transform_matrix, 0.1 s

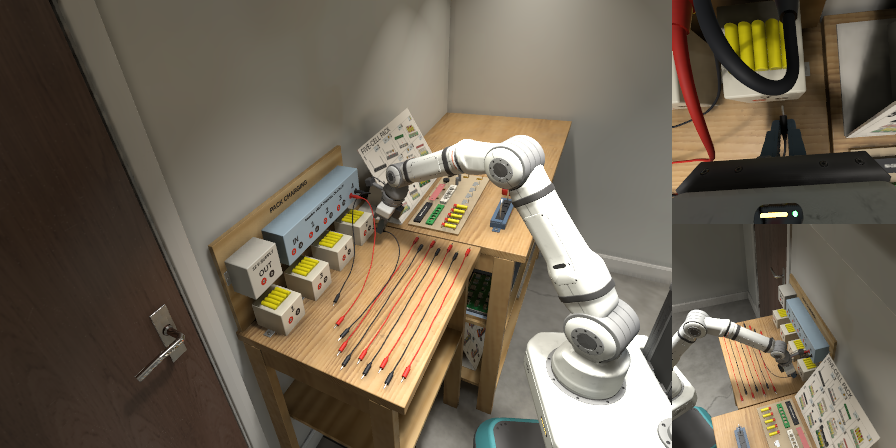R 558 -437 46, 32 -13 -94, -38 -92 0, 10. Base. Camera 454 681 821, 18 -81 -55, -98 -14 -12
matrix: 0.867 -0.383 0.318 0.558 -0.360 -0.924 -0.133 -0.437 0.345 0.001 -0.939 0.046; gripper: 0.010
base: 0.000 0.000 0.000

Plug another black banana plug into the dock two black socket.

matrix: 0.867 -0.383 0.318 0.564 -0.360 -0.924 -0.133 -0.440 0.345 0.001 -0.939 0.047; gripper: 0.000
